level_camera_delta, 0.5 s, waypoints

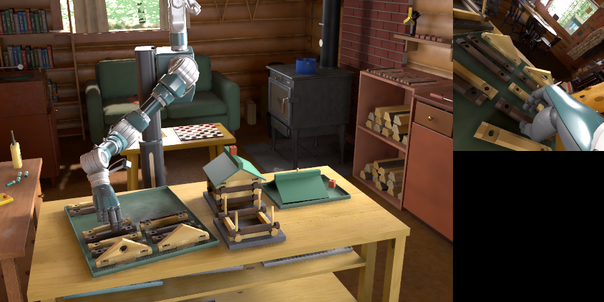R -380 769 1437, 1 100 0, 48 0 -88, 23, tips 15 28 124, 24 65 125, 6 67 125, -10 40 65, -21 39 59. Base. Camera 810, -1 34 94, 100 2 0

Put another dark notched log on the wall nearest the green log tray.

R500516499500500500505t500497500i500503500m500501501r500500500l500500500 B500500500
